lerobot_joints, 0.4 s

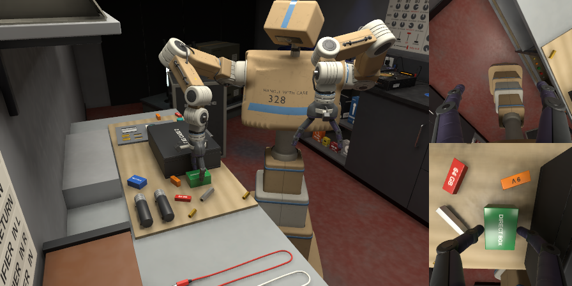R joints -54 140 33 111 -51 13 -58, 369 -357 56, 0 0 -100, -87 -50 0, 59, tips 0 -38 146, 0 37 146. L joints 133 -6 -119 76 -67 48 -98, 406 59 228, 0 0 -100, 0 -100 0, 126, tips 0 75 146, 0 -74 147. Torso joints 510. Base. Camera 1358 -148 686, -89 -13 -45, -14 99 -1
{"right_j1.pos": -53.9, "right_j2.pos": 139.7, "right_j3.pos": 32.8, "right_j4.pos": 111.1, "right_j5.pos": -51.1, "right_j6.pos": 13.3, "right_j7.pos": -57.7, "right_grip.pos": 46, "right_thumb_x.pos": 0.0, "right_thumb_y.pos": -37.9, "right_thumb_z.pos": 145.8, "right_index_x.pos": 0.0, "right_index_y.pos": 37.4, "right_index_z.pos": 146.5, "left_j1.pos": 132.5, "left_j2.pos": -6.5, "left_j3.pos": -118.9, "left_j4.pos": 76.2, "left_j5.pos": -67.4, "left_j6.pos": 47.7, "left_j7.pos": -98.5, "left_grip.pos": 100, "left_thumb_x.pos": 0.0, "left_thumb_y.pos": 74.6, "left_thumb_z.pos": 146.0, "left_index_x.pos": 0.0, "left_index_y.pos": -74.0, "left_index_z.pos": 146.6, "t1.pos": 509.8, "forward.pos": 0.0, "left.pos": 0.0, "turn_left.pos": 0.0}

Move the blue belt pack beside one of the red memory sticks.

{"right_j1.pos": -48.8, "right_j2.pos": 139.3, "right_j3.pos": 31.2, "right_j4.pos": 108.2, "right_j5.pos": -52.3, "right_j6.pos": 17.3, "right_j7.pos": -66.1, "right_grip.pos": 61, "right_thumb_x.pos": 0.0, "right_thumb_y.pos": -47.1, "right_thumb_z.pos": 145.8, "right_index_x.pos": 0.0, "right_index_y.pos": 46.8, "right_index_z.pos": 146.5, "left_j1.pos": 132.5, "left_j2.pos": -6.5, "left_j3.pos": -118.9, "left_j4.pos": 76.1, "left_j5.pos": -67.4, "left_j6.pos": 47.7, "left_j7.pos": -98.5, "left_grip.pos": 100, "left_thumb_x.pos": 0.0, "left_thumb_y.pos": 74.6, "left_thumb_z.pos": 146.0, "left_index_x.pos": 0.0, "left_index_y.pos": -74.0, "left_index_z.pos": 146.6, "t1.pos": 509.8, "forward.pos": -0.1, "left.pos": -0.3, "turn_left.pos": 0.0}
